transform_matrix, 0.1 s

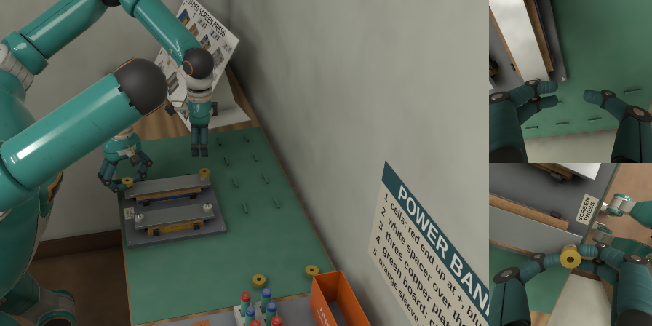R 324 59 870, 0 1 -100, -92 -38 -1, 18, tips 0 -20 129, 12 17 130, -12 15 131. L 516 123 903, 0 0 -100, 24 97 0, 33, tips 0 26 130, 12 -24 130, -12 -24 131. Base. Camera 331 -1036 1690, 20 79 -58, 97 -24 1
right matrix: 0.384 -0.923 0.002 0.324 -0.923 -0.384 0.011 0.059 -0.010 -0.006 -1.000 0.870; gripper: 0.018; thumb: 0.000 -0.020 0.129; index: 0.012 0.017 0.130; middle: -0.012 0.015 0.131
left matrix: -0.971 0.238 -0.002 0.516 0.238 0.971 -0.004 0.123 0.001 -0.005 -1.000 0.903; gripper: 0.033; thumb: 0.000 0.026 0.130; index: 0.012 -0.024 0.130; middle: -0.012 -0.024 0.131
base: 0.000 0.000 0.000

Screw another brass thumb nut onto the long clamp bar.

right matrix: -0.085 -0.996 -0.005 0.324 -0.996 0.085 0.011 0.058 -0.010 0.006 -1.000 0.869; gripper: 0.004; thumb: 0.000 -0.016 0.128; index: 0.012 0.011 0.128; middle: -0.012 0.012 0.129
left matrix: -0.971 0.237 -0.002 0.516 0.237 0.971 -0.005 0.123 0.001 -0.005 -1.000 0.904
